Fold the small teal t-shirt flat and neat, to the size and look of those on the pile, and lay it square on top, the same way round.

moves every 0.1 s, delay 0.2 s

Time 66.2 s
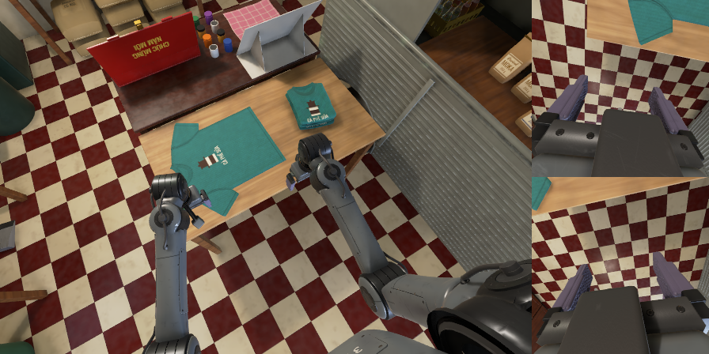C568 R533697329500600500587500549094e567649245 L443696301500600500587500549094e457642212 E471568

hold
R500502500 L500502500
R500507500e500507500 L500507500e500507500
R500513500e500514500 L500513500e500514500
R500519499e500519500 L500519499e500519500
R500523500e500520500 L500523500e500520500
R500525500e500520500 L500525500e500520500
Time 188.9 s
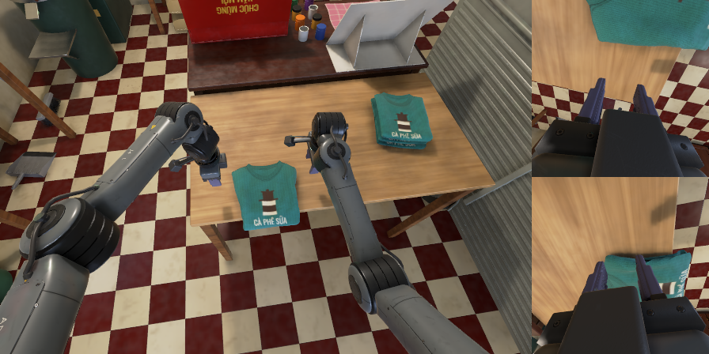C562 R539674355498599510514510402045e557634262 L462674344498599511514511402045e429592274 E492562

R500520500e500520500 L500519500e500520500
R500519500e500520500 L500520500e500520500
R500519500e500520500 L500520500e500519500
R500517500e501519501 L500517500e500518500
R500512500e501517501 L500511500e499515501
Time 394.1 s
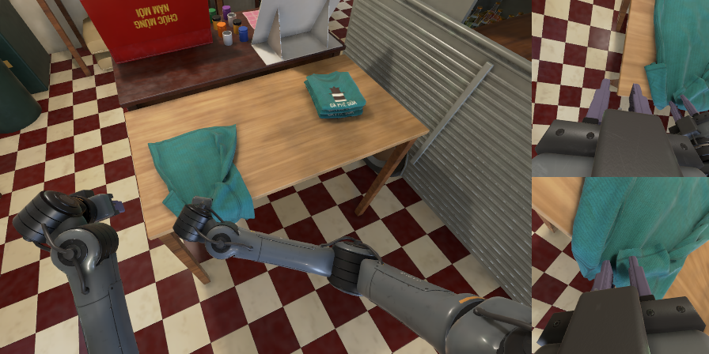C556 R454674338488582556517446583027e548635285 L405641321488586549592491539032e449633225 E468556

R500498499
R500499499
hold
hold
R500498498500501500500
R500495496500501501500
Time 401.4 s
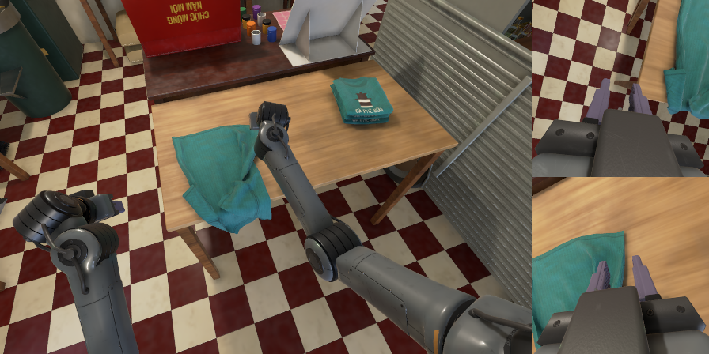C556 R500651408485574565599508513037e537627290 L405641321488586549592491539032e449633225 E468556

R528500498500504500500 L499500500 B504499519
R530501497500504500500 B504499519
R531500497500504500500 B505499520
R532500496500504500500 B505498521
R532500496500504500500 B505498522
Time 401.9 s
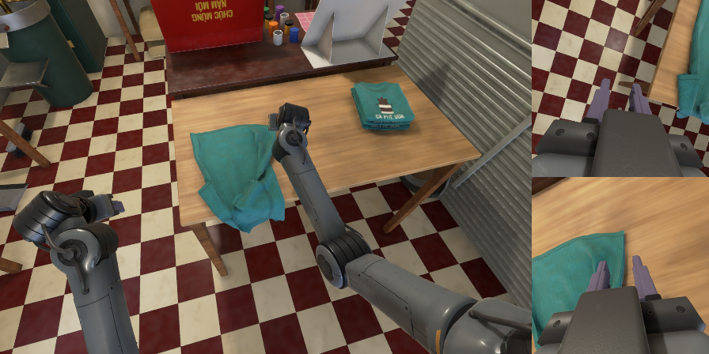C556 R516651407490574566599508506037e544632288 L405641321488586549592491539032e449633225 E468556

R533500495500505500500 B505498522
R533500494500505500500 B505498522
R533500494500504500500 B505498523
R534501493499505500500 B505498523
R535500492500505500500 B505498523
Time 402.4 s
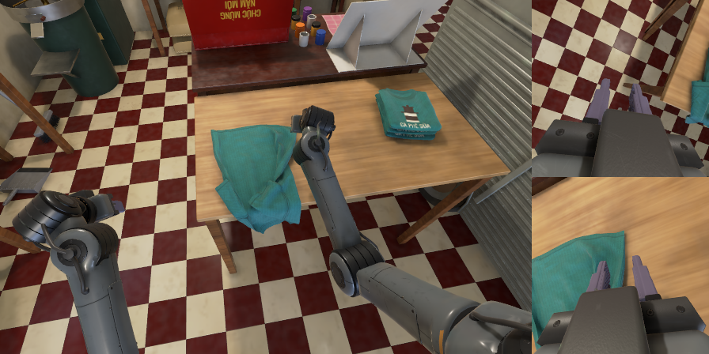C556 R534651404495574567600508498037e551637284 L405641321488586549592491539032e449633225 E468556

R535500491500505500500 B505498524
R534501490500505500500 B505498524
R534500490500505500500 B505498524
R534500489500505500500 B505497524
R534500488500505500500 B505497524
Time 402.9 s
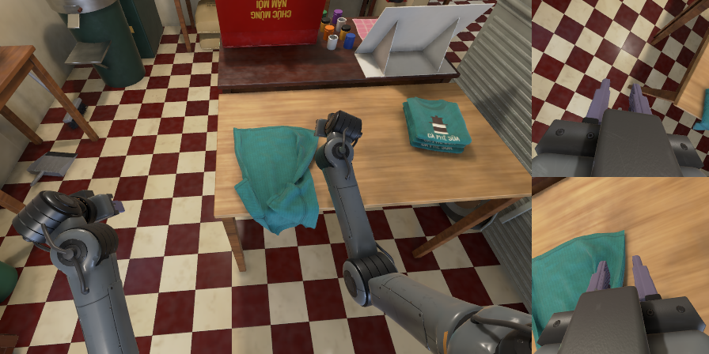C556 R554651399502574567599508488037e559641280 L405641321488586549592491539032e449633225 E468556

R534500488500505500500 B505497524
R533500487500505500500 B505497524
R532501486500505500500 B505498524
R532500486500505500500 B505498524
R531500486499504500500 B505497524
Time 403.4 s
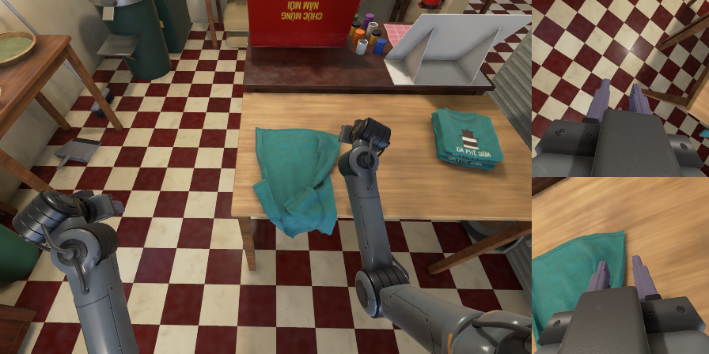C556 R573651391508574567597509478037e565645274 L405641321488586549592491539032e449633225 E468556

R530500486499504499500 B505497523
R530500486500505499500 B505498523
R529500485500505500500 B505498522
R526501484500505500500 B504497522
R526500485500504500500 B504497521
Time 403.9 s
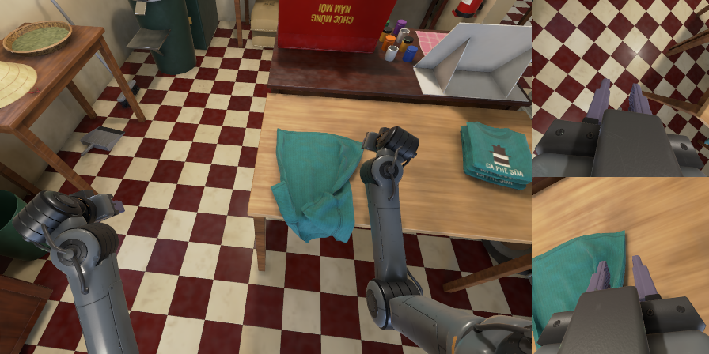C556 R589651383514574565595508470037e570647268 L405641321488586549592491539032e449633225 E468556

R527500485500504500500 B504498521
R524500485500504500500 B504498520
R521501485500504500500 B504498519
R522501486500504500500 B504498518
R522500486500504500500 B504498518
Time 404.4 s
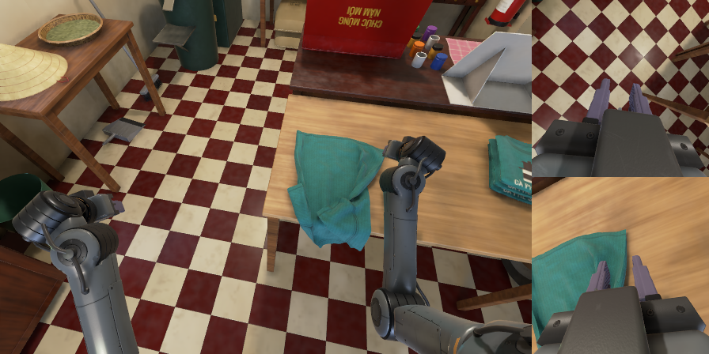C556 R603651375519574564592508463037e571649263 L405641321488586549592491539032e449633225 E468556

R520499486500503500500 B504498517
R518500487500503500500 B504498516
R516500488500503500500 B503498515
R515500488500503500500 B503499514
R515500488500503500500 B503499513
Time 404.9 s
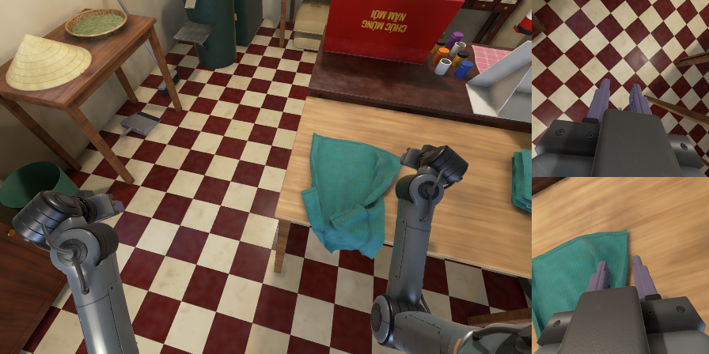C556 R614651367523574563590508457037e571650260 L405641321488586549592491539032e449633225 E468556

R513501490500502500500 B502499512
R512501491500502500500 B502499511
R511500491500502500500 B502499510
R510500492500502500500 B502499508
R509499493500502500500 B501499507
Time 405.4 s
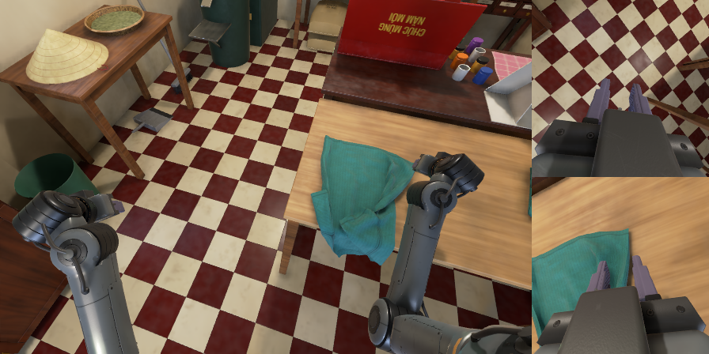C556 R621651361526574562588509453037e569650258 L405641321488586549592491539032e449633225 E468556

R507500494 B501499506
R506500495 B501499505
R504500497500501500500 B501499504
R502500498 B501500503
R502500499
